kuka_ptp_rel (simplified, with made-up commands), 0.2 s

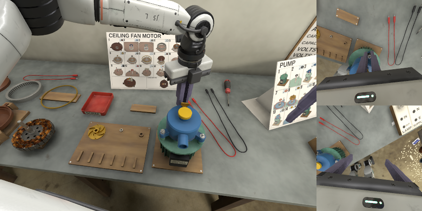R joints 107 62 -81 114 -72 108 -94, 380 -280 308, 0 0 -100, -50 -86 0, 128. L joints 110 9 -115 77 -65 75 98, 506 29 188, 1 -1 -100, 61 -79 1, 12. Torso joints 373. Base. Head 15 48. Camera 146 21 560, 65 17 -74, 26 -97 0

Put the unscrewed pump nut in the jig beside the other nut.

R: PTP_REL {A1 0.00, A2 -0.05, A3 -0.01, A4 -0.04, A5 -0.01, A6 0.00, A7 0.01}
L: PTP_REL {A1 0.41, A2 0.07, A3 -0.65, A4 0.35, A5 0.40, A6 -0.66, A7 7.10}
L: GRIP(0.0)
